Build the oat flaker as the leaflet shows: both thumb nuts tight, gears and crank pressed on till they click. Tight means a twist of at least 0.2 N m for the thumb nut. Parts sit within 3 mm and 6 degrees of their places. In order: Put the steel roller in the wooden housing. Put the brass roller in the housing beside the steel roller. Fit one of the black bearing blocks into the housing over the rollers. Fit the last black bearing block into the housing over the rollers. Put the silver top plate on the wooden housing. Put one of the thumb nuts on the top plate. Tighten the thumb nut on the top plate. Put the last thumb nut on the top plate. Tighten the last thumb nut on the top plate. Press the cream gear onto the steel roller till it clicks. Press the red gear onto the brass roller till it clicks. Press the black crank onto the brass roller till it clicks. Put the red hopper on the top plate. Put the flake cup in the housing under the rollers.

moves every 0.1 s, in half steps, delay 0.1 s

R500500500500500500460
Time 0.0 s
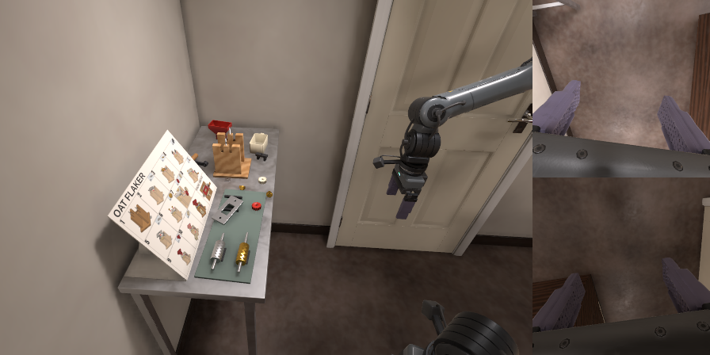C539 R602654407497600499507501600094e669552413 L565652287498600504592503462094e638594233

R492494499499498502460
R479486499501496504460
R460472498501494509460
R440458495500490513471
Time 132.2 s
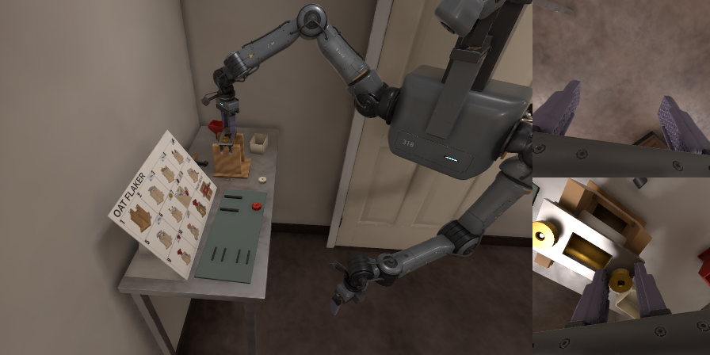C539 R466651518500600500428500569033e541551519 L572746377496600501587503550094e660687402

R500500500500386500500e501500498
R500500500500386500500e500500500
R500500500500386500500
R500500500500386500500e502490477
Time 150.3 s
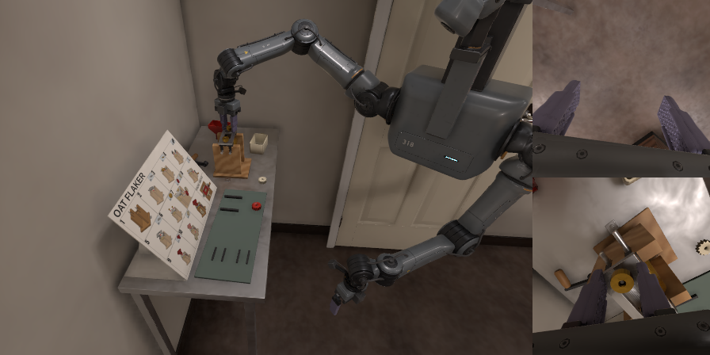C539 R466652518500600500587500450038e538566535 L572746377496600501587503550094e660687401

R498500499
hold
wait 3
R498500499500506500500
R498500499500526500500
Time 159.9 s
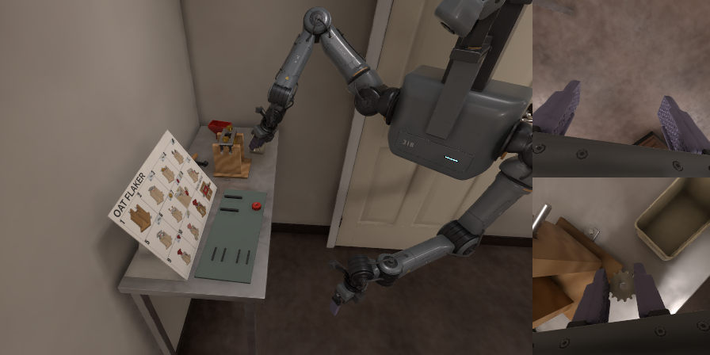C539 R490675524460589524574516565031e552557543 L572746377496600501587503550094e660687402

R434470572455514513500
R429470559447508517500
R431474543442502519500
R438480524442500519500
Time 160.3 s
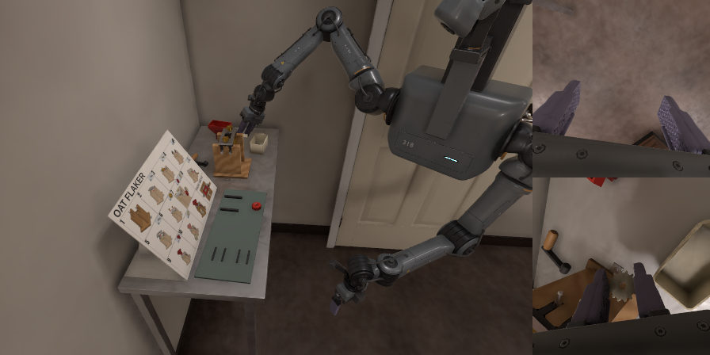C539 R475668540453588497577543547031e566560556 L572746377496600501587503550094e660687402

R449486505441496517500
R460490492439492516500
R471494479440488514500
R479498469441486510500
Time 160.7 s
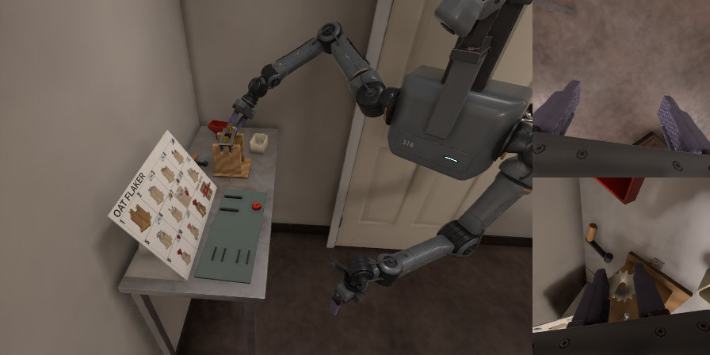C539 R464665542443571458569569523031e571576568 L572746377496600501587503550094e660687402

R488500464446486508500
R493500461455486507500
R496500464469490504500
R498500471482494502500
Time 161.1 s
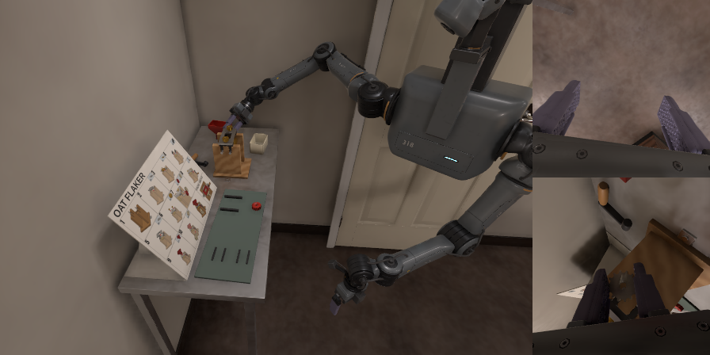C539 R461664535446544428563578500031e569596573 L572746377496600501587503550094e660687402

R499500480
R500500489
R499500496
hold
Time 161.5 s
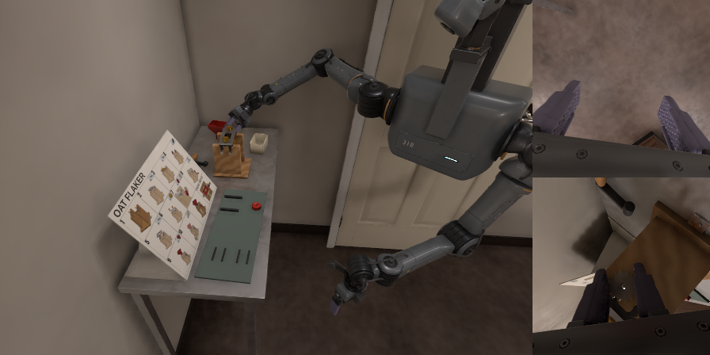C539 R460664530447538424562578496031e568600573 L572746377496600501587503550094e660687402

hold
R500500494498502499500
R500500487498504499500
R500502483
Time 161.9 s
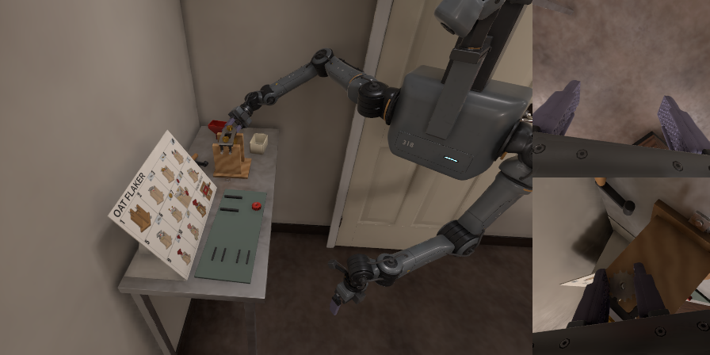C539 R460664529447537424562578495031e568600573 L572746377496600501587503550094e660687402

R498502482
R498500482
R498500487
R500500494
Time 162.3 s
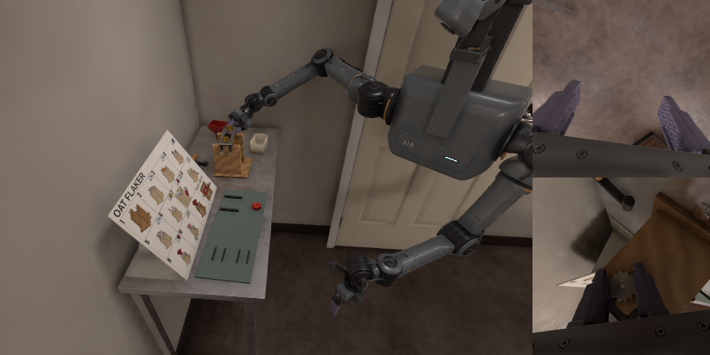C539 R460665526446537424562578494031e568600573 L572746377496600501587503550094e660687402

hold
hold
R499500491
R499500480
R497500473
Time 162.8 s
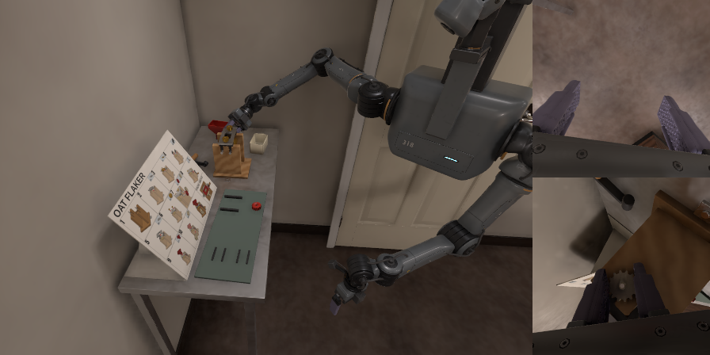C539 R460665525446538425562578494031e568600573 L572746377496600501587503550094e660687402

R497500467
R497500461
R497500454
R498500452
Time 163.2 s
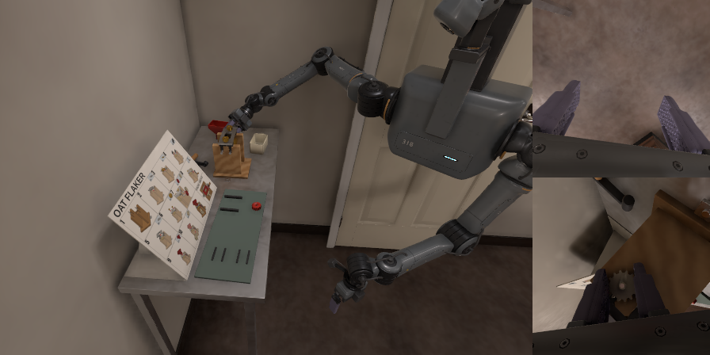C539 R460665524445539426562578494031e568599573 L572746379496600502587503550094e660687402

R497500454
R499500468
R499500480
R500500494
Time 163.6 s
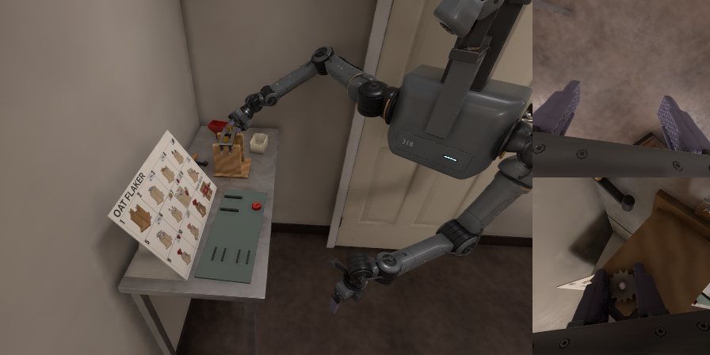C539 R460665524445539426562578494031e568599573 L572746378496600502587503550094e660687402

R501500503
R501500504
hold
hold
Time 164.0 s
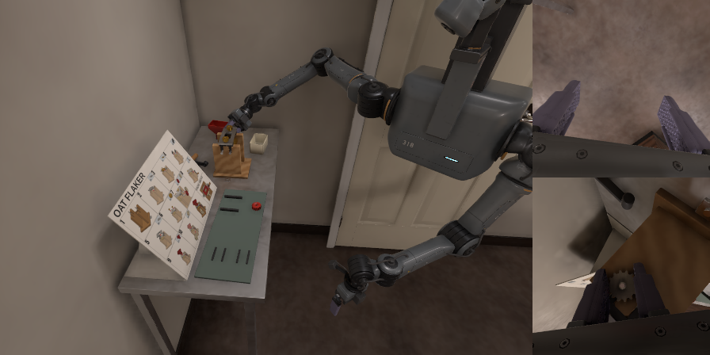C539 R460665524446538424562578495031e568599572 L572746376496600501587503550094e660687401

hold
hold
hold
R499500502498500499513
hold
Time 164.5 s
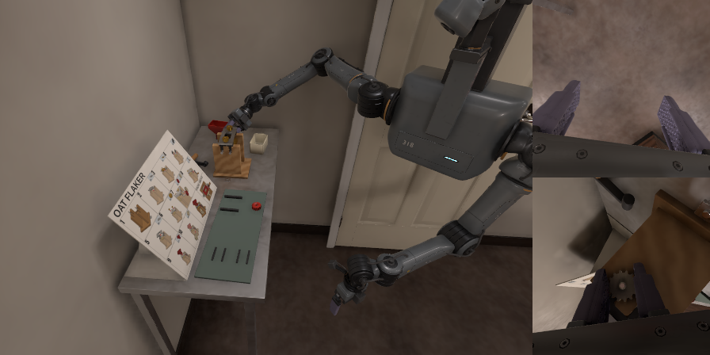C539 R460665525446538425562578495031e568599573 L572746377496600501587503550094e660687402

hold
hold
R502498501
R504498512
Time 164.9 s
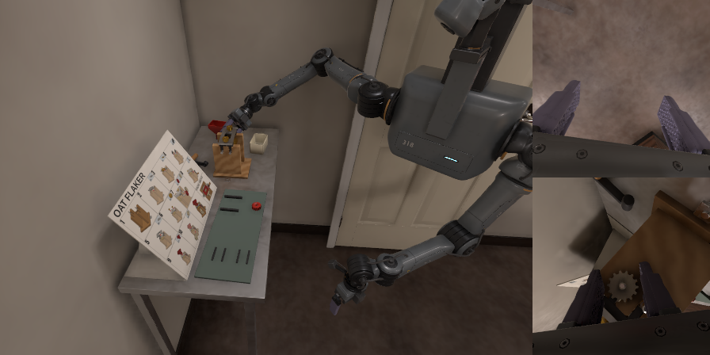C539 R460665525446538424563578494044e568600573 L572746377496600501587503550094e660687402

R509494527502498501504
R528488540508492503500
R550482539514482503500
R570478513522466504500
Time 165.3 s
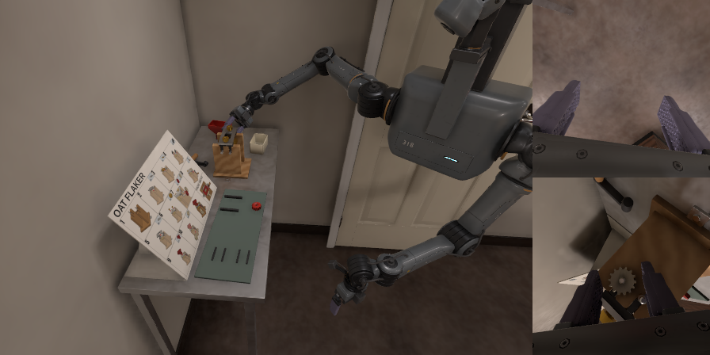C539 R463663530448539424562578498048e570598574 L572746377496600501587503550094e660687402

R582476485531454507500
R583478471533450508500
R579484465531448509500
R574492459528446512500
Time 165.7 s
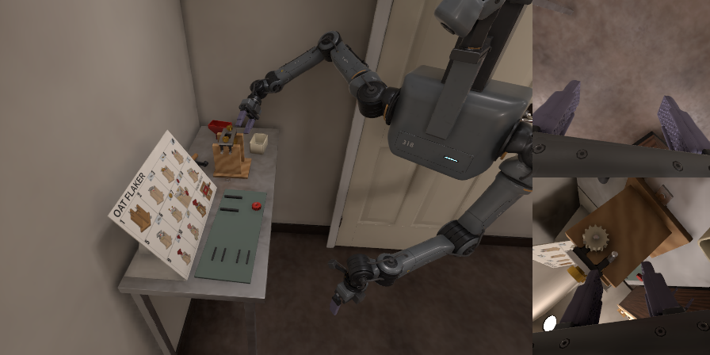C539 R480658530469554421554578532048e573581570 L572746377496600501587503550094e660687402

R570498455524444515500
R562504452521444518500
R553512447518446519500
R543518441515446523500
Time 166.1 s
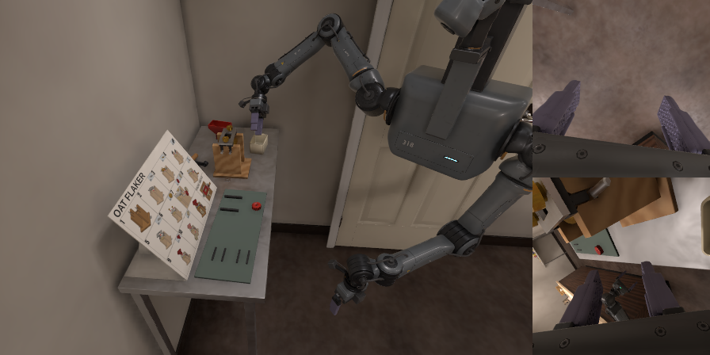C539 R495658520494567426524573564048e568564560 L572746377496600501587503550094e660687402

R535526434514448526500
R527532427512450532500
R519538420510454536500
R509542412509460539500
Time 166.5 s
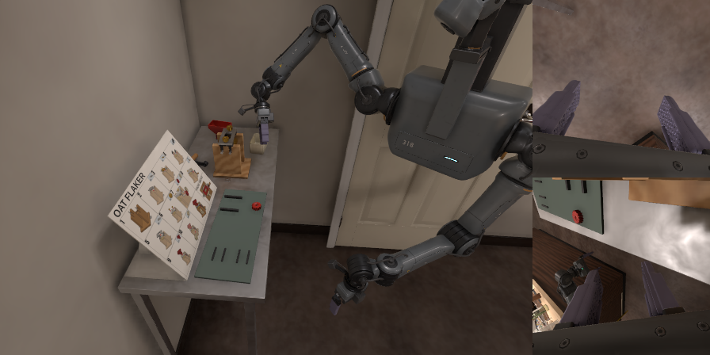C539 R503663506508575434481566573048e560555548 L572746377496600501587503550094e660687402

R502542407510466544500
R496538405507472545500
R492536404507478545500
R489530400506486547500
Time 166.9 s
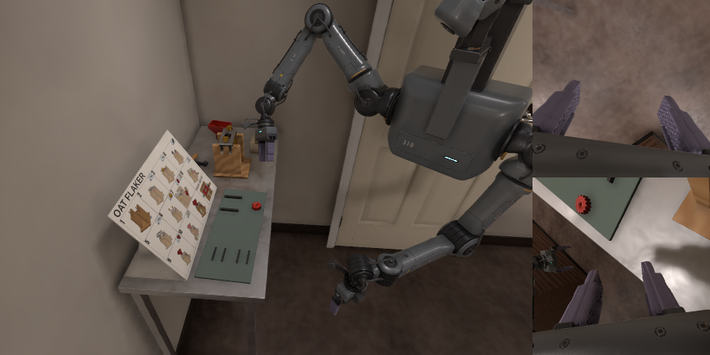C539 R504672485499581441443548567048e552554539 L572746377496600501587503550094e660687402

R488524398505492551500
R489516400505498551500e459528483
R492508404506502549500
R493506419504504542500
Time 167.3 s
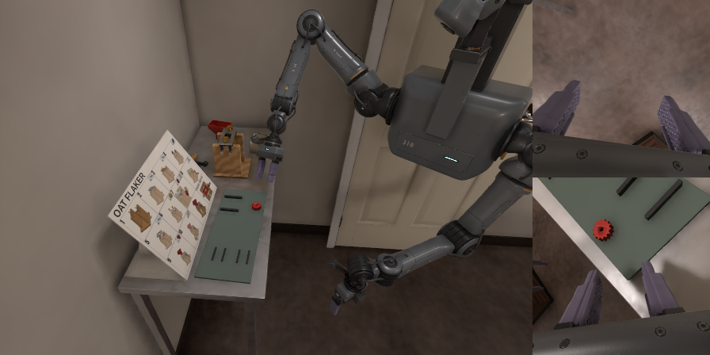C539 R502678463474579444425520563048e543559535 L572746377496600501587503550094e660687402

R492506435502504530500
R490510458500504517500
R489512477499502508500
R491510488
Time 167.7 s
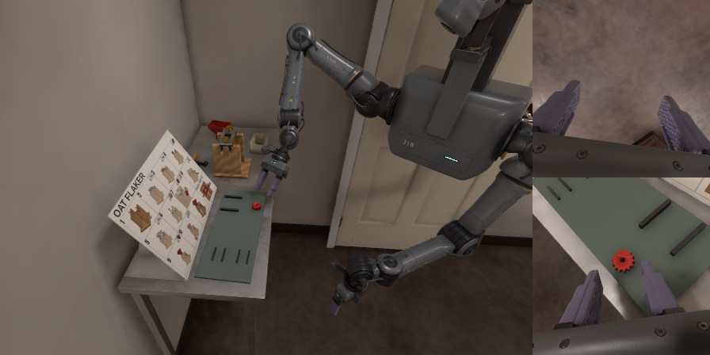C539 R500680448455571447424501565048e534570534 L572746377496600501587503550094e660687401

R494508494
hold
hold
hold
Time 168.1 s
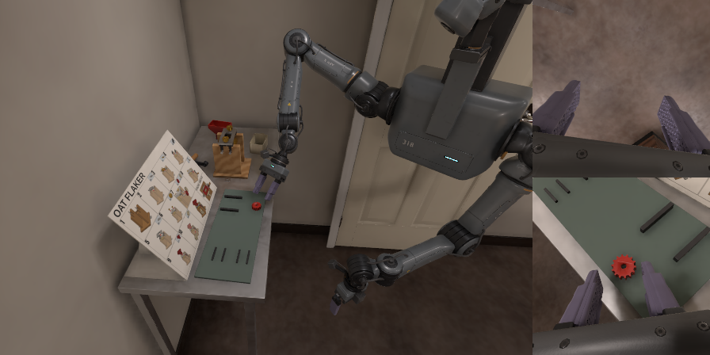C539 R499682447454571446424500565048e533574534 L572746377496600501587503550094e660687402

R493508495500502500500
R487516489
R482522481502502501500e481534495
R478528477e477542492
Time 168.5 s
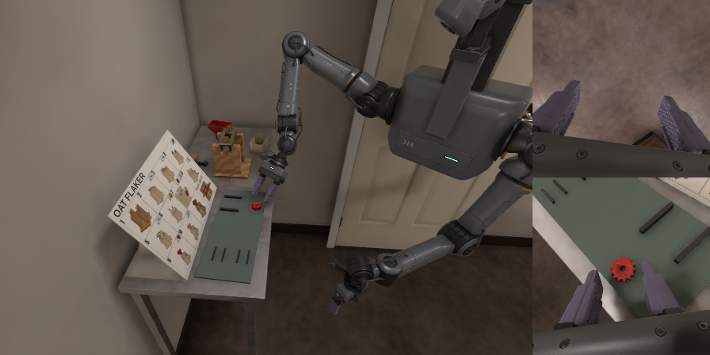C539 R497683445453571447425500566048e531576534 L572746377496600501587503550094e660687402

R482526481
R486518486
R494510494
hold
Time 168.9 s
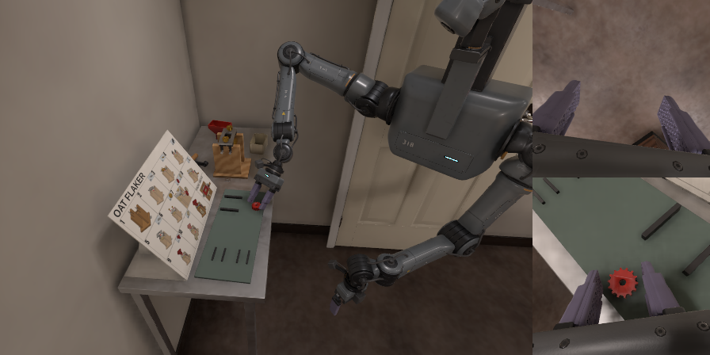C539 R493689441453571448425499567048e527585533 L572746377496600501587503550094e660687401

R500500500
R500500500500500500470
hold
hold
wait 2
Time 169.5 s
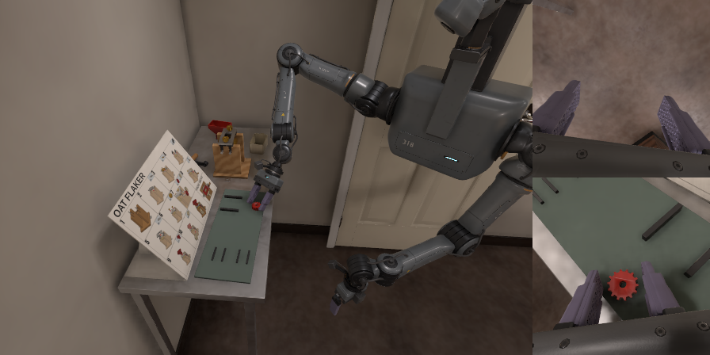C539 R493689441453571448425499567043e527585533 L572746377496600501587503550094e660687402

hold
hold
hold
R499484504498502499500
R499470508495502496500
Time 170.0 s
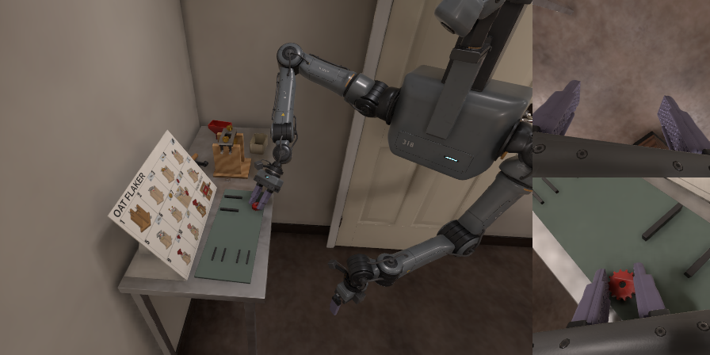C539 R493689441453571448425499566031e527585533 L572746377496600501587503550094e660687402

R497458526486500486500e531440513
R494452551475502476500e548426522
R496454575467506467500e556434533
R502460588463508461500
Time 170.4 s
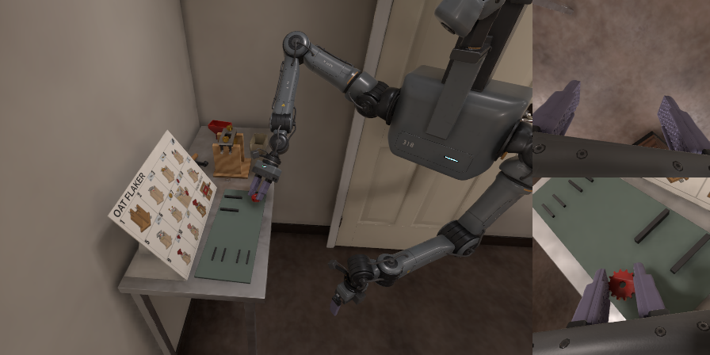C539 R493680447459569441427514567031e534574536 L572746377496600501587503550094e660687402

R512462596459512460500
R519466599459516460500
R526470599463518461500
R528474599466520460500
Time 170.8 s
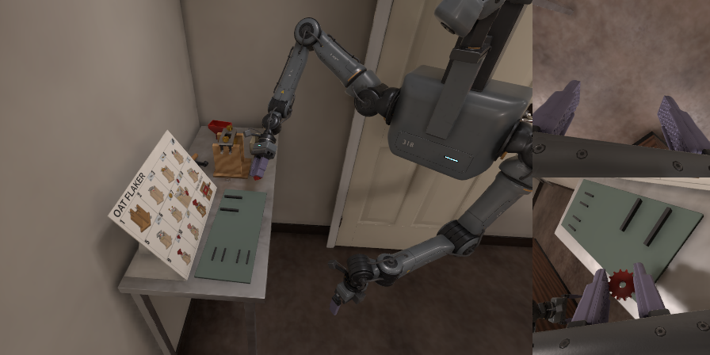C539 R495671467473559424443554563031e546565544 L572746377496600501587503550094e660687402

R527476601466524458500
R524478603468528459500
R516482604470532459500
R504486606472536460500
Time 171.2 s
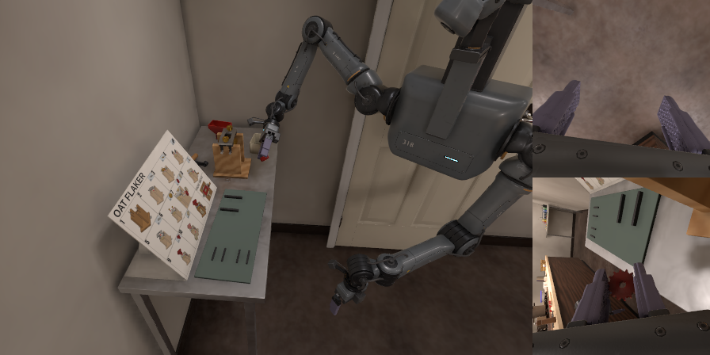C539 R500665490474547415475581553031e554565552 L572746377496600501587503550094e660687402

R488492604474540461500
R470496600475544463500e523526532
R449498594476546468500
R430500587476546472500
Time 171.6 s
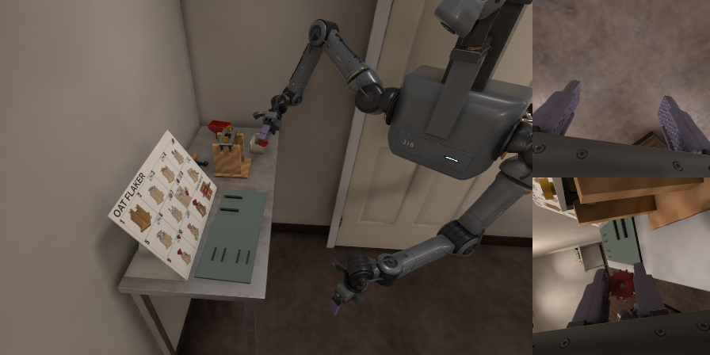C539 R498663513461539416515592536031e561569560 L572746377496600501587503550094e660687402

R417504576478544477500
R410504567480542484500
R416504550483536489500
R428504534488528493500
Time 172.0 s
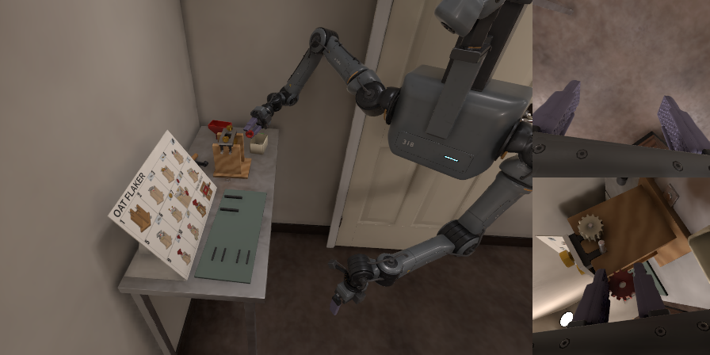C539 R481663530442533426539592511031e563578565 L572746377496600501587503550094e660687401

R448504513491520495500
R468502499495512496500
R484502492498506499500
R495502490
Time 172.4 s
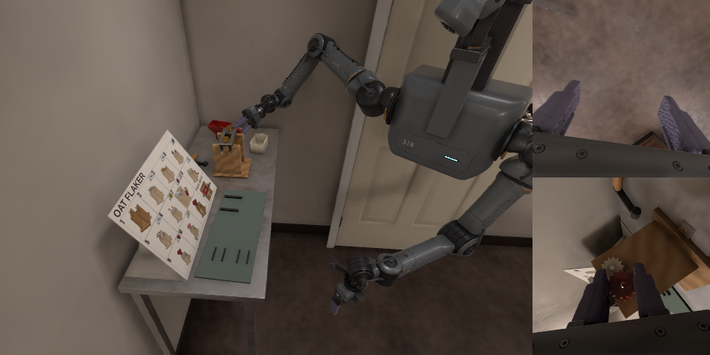C539 R470664534432531433543590497031e561583566 L572746377496600501587503550094e660687401

hold
hold
hold
R500498494
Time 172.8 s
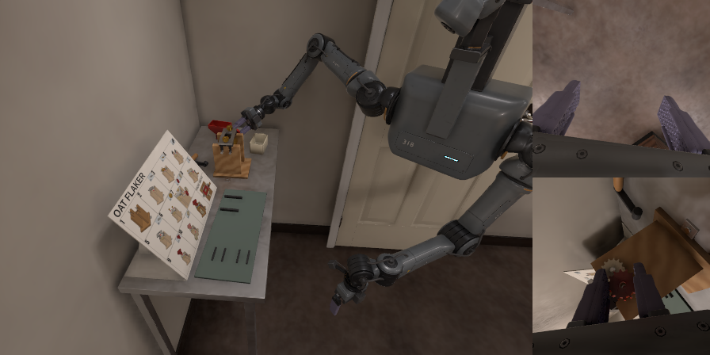C539 R469664533431531434543590497031e561583566 L572746377496600501587503550094e660687401

R500500487500502500500
R500500483
R500500483
R497500484
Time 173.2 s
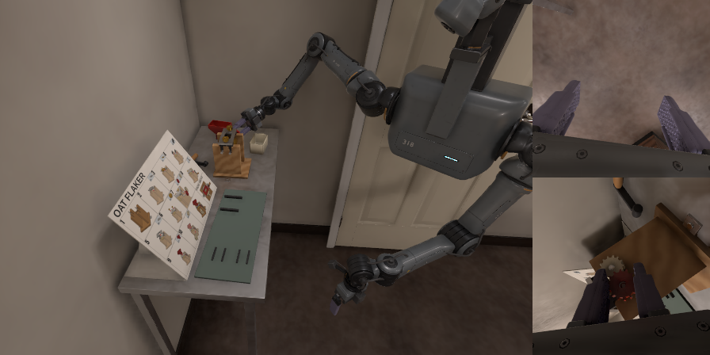C539 R469664530431531435543590496031e561582566 L572746377496600501587503550094e660687401

R497500484
R500500489
hold
hold
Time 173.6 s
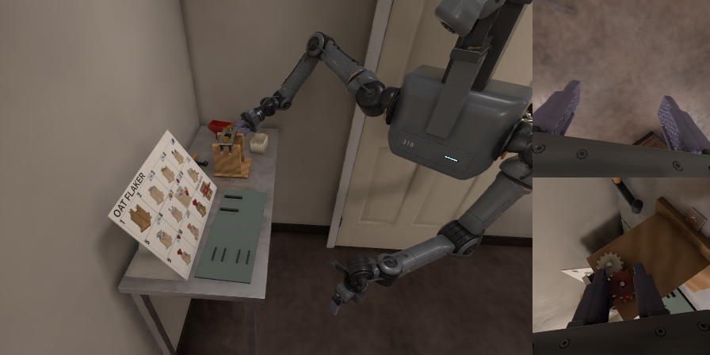C539 R469664528431531434543590496031e561582565 L572746377496600501587503550094e660687401

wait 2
R499500491
R499500480
R499500474
R499500474
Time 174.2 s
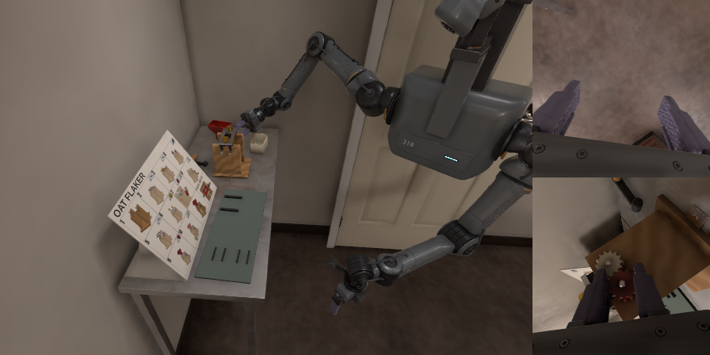C539 R469664526431531435543590496031e560582565 L572746377496600501587503550094e660687401

R498500476
R499500468
R497500461
R497498456
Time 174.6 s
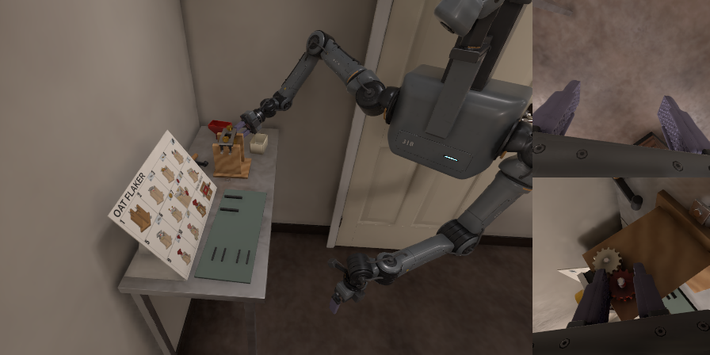C539 R469664524430532436543590497031e560581565 L572746378496600502587503550094e660687402

R497498456
R496498458
R498498470
R500498483
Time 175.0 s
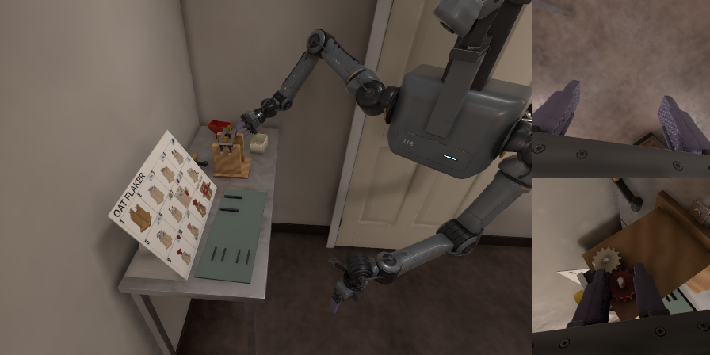C539 R468664524429532437543590497031e561580565 L572746379496600502587503550094e660687402

R499500496
R501498504
R500498506
hold
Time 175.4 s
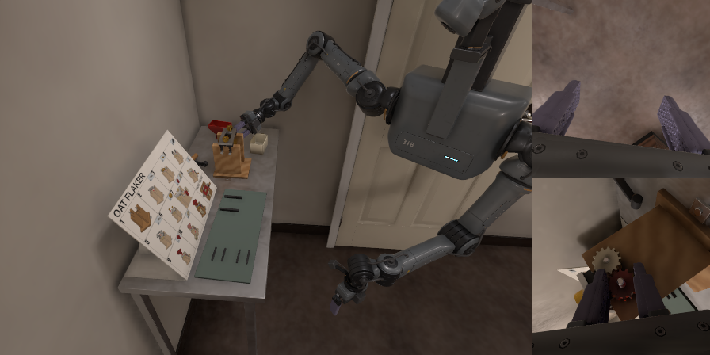C539 R468664524431531435543590497031e560581565 L572746377496600501587503550094e660687401

hold
hold
hold
hold
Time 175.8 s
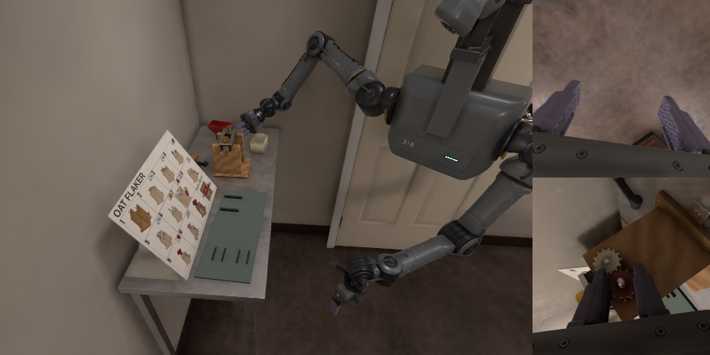C539 R469664525431531435543590497031e560581565 L572746377496600501587503550094e660687401

R500498500500500500513
hold
hold
R499500502
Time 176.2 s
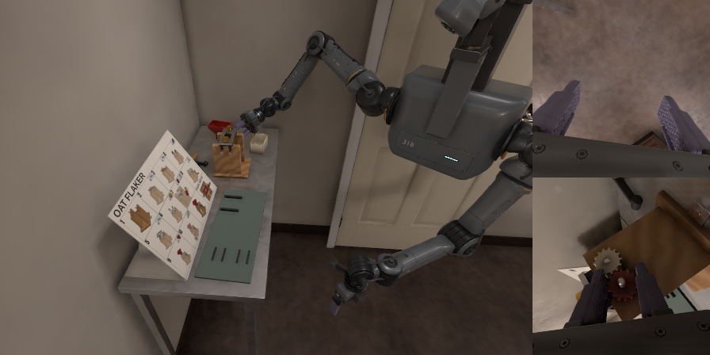C539 R469664525431531435543590497042e560581565 L572746377496600501587503550094e660687401

hold
R503500510
R508498520
R512496532
